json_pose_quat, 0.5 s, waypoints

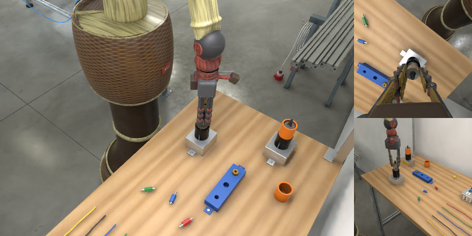R 463 -176 153, 0 0 -100, -50 87 0, 33. Base. Camera 738 -794 883, -35 57 -74, 85 52 0
{"arm": {"position": [0.463, -0.176, 0.153], "rotation": [0.002, -0.259, 0.966, 0.000], "gripper": 0.033}, "base": [0.000, 0.000, 0.000]}

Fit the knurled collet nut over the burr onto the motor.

{"arm": {"position": [0.462, -0.177, 0.153], "rotation": [0.001, 0.081, 0.997, 0.000], "gripper": 0.043}}
